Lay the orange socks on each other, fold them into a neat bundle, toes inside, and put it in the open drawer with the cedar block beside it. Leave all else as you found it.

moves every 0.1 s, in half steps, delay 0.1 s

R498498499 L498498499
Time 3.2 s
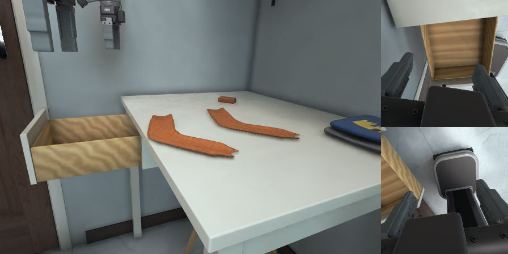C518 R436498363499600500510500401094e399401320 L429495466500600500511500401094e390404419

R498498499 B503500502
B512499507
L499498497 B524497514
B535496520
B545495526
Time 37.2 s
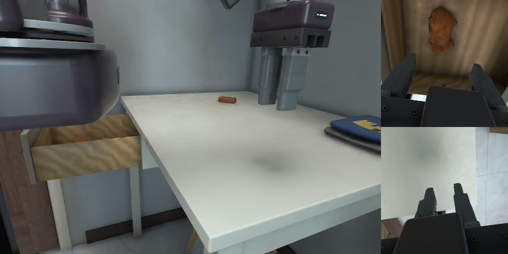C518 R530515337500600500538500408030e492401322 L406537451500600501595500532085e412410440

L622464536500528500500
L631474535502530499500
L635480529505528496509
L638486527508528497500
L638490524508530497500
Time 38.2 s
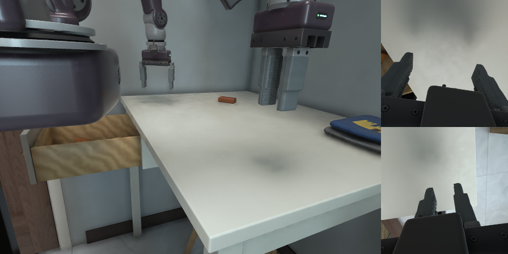C518 R530515337500600500538500408030e492401322 L476528466502599511598500482094e455411433

L641492522511530494500
L640492523511530494500
L638494527511530494500
L635496537511528494500
L631500545511528494500
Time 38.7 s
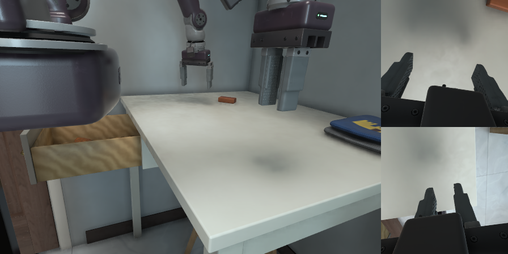C518 R530515337500600500538500408030e492401322 L513526473509598518590500456094e472421433

L615502547511526491500
L596504545511522491500
L567502534507516492500
L544500521503512495500
L521500511
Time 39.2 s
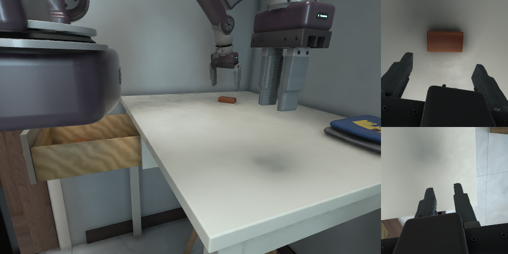C518 R530515337500600500538500408030e492401322 L538527484517596523580500440094e481434437

L507500502503502498500
hold
hold
L498510504500494500500
L497524510500486500500
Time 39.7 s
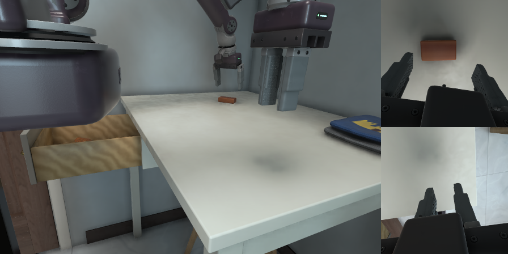C518 R530515337500600500538500408030e492401322 L540527485518595524579500439094e482436438

L495542517500476500500
L496552521500472500500
L496552518500480500500
L500540513502490499500
L501526507
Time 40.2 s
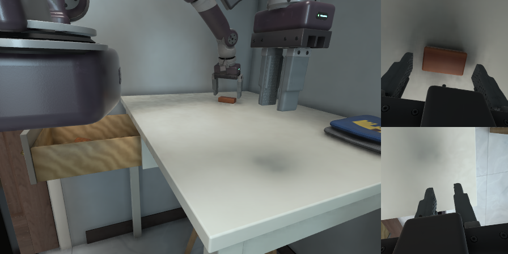C518 R530515337500600500538500408030e492401322 L539539490513596526589500454094e485447441

L501514504
L501504502
hold
hold
L499498498500500500460
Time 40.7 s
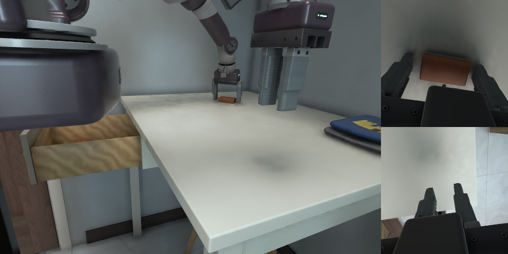C518 R530515337500600500538500408030e492401322 L540543491513595527589500455094e485449441

L499498498500500500460
L499498498500500500460
L497498500500500500460
L497498500500500500490
L499498498500500500490
L499498498500500500490
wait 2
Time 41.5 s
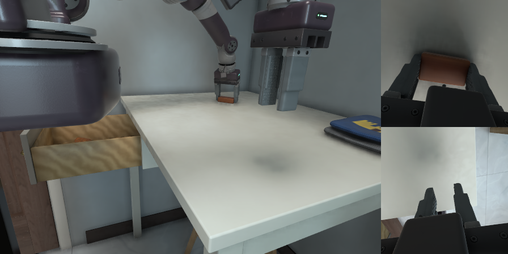C518 R530515337500600500538500408030e492401322 L540543491513595527589500455069e485449441

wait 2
L493488498
L485478494
L470466491497502500500
L449460484494504502500
L423462476491508505500
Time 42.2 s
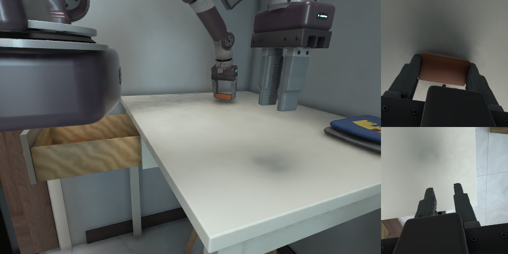C518 R530515337499600500538500408030e492401322 L533537489514596525589499454069e481440441

L401468468487514510500
L381476461484518512500
L368484458481520512500
L361490456481522512500
L361494456484524512500
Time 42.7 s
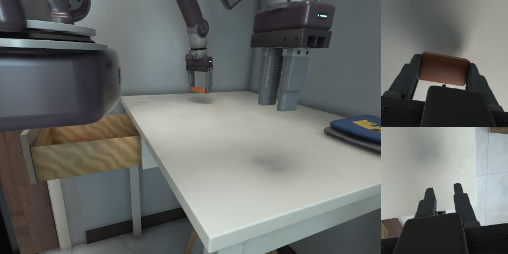C518 R530515337499600500538500408030e492401322 L502532479509599510580499440069e466422440

L363496458490524510500
L363496458492522509500
L361496459493522508500
L361498459497524505500
L364498459497524505500
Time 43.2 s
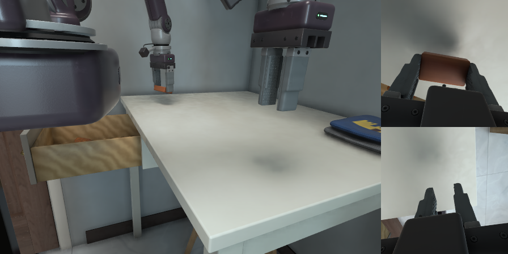C518 R530515337499600500538500408030e492401322 L466531469504600503565500424069e448412439

L364498459497522505500
L364500459497522505500
L365504461497522505500
L372514466497522505500
L381526468498520504500
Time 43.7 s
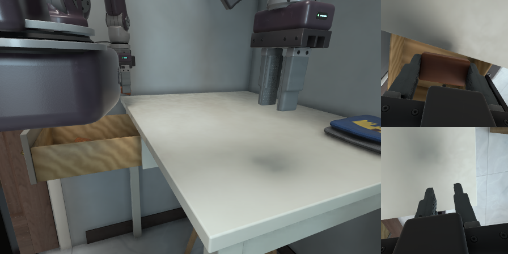C518 R530515337499600500538500408030e492401322 L431533459502600500548499412069e428409438

L405552475501516504500
L432578485501512504500
Re500502500 L464592493501508502500e464582577
L486590495
L496568498
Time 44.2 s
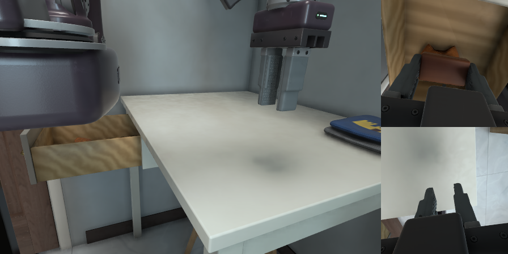C518 R530515337500600500538500408030e492401322 L416553455501600500540499408069e416426453

L500544497
L500520497500500500500
L499506498
hold
hold
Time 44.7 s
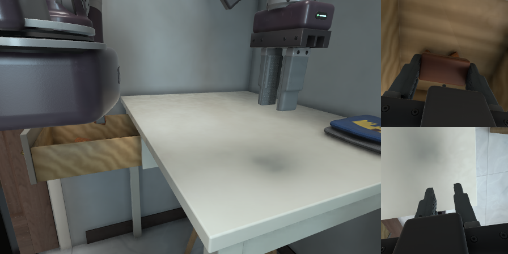C518 R530515337500600500538500408030e492401322 L415559455500600500540500408069e415432457

L502512499500500500508
L503528500
L507548502
L508564504
L509572505503500500500
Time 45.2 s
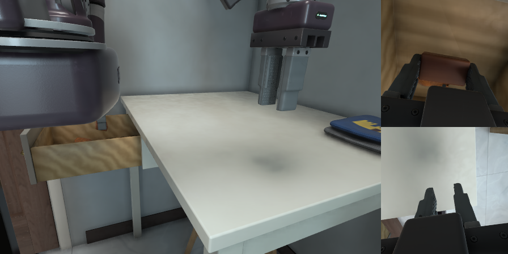C518 R530515337500600500538500408030e492401322 L417569456500600499540499408070e416442461

L508568504
L506554501
L503538500
L502528499
L500522497
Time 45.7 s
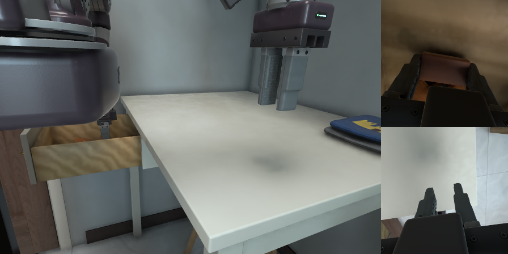C518 R530515337500600500538500408030e492401322 L418583457500600500540500408070e417457465

L499514498
L500508500
hold
L500502500
hold
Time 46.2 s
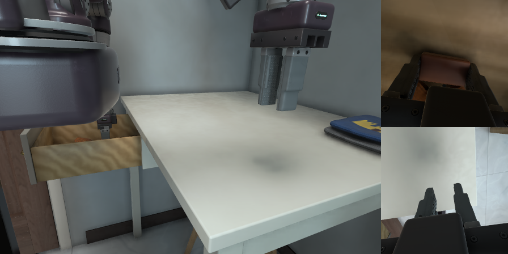C518 R530515337500600500538500408030e492401322 L418585456500600500539500408070e417459465

hold
L500498500
hold
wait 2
L500498497500500500518
hold
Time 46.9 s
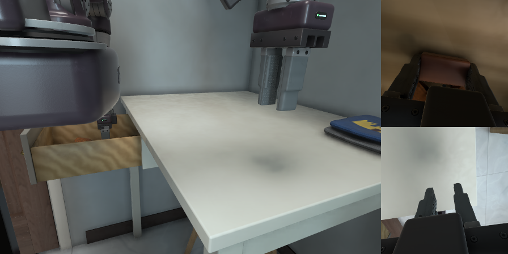C518 R530515337500600500538500408030e492401322 L418585457500600500540500408072e417459465

hold
hold
L500496500
L500490500
L499478498
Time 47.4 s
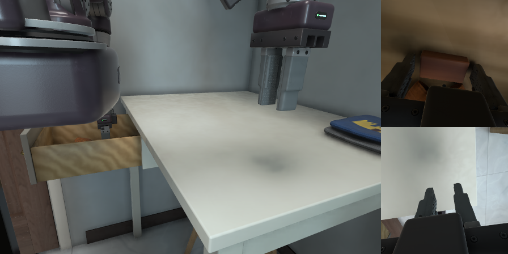C518 R530515337500600500538500408030e492401322 L418585457500600500540500408088e418458465

L499458498
L500434500
L500410500
L500392500
L500386497
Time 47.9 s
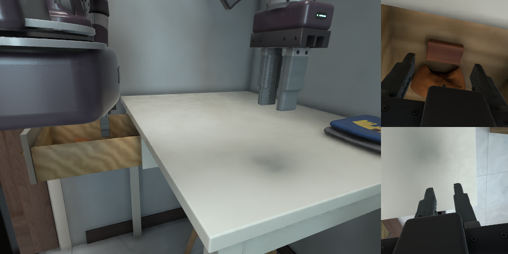C518 R530515337500600500538500408030e492401322 L418565457500600501540501408088e418438460

L500396497
L500424497
L499452498
L500478500e501480492
Le501494502
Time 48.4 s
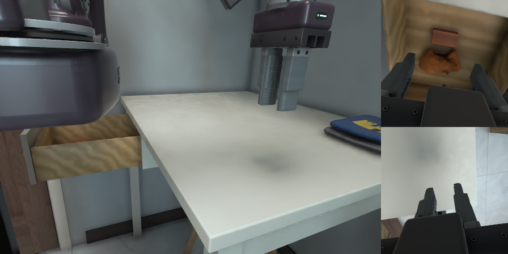C518 R530515337500600500538500408030e492401322 L418548457500600501540500408088e419421450

hold
hold
hold
hold
hold
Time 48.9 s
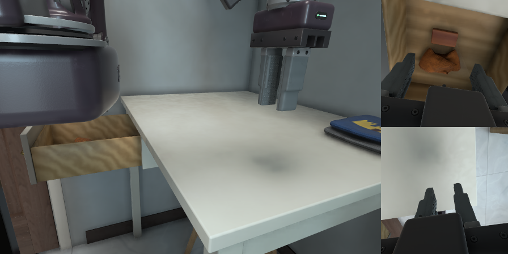C518 R530515337500600500538500408030e492401322 L418548457500600500539500408088e419421451

hold
hold
hold
hold
hold
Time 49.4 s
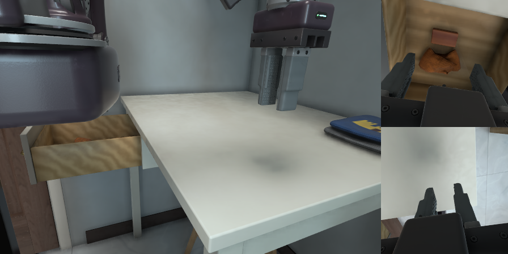C518 R530515337500600500538500408030e492401322 L418548457500600500540500408088e419421451

done
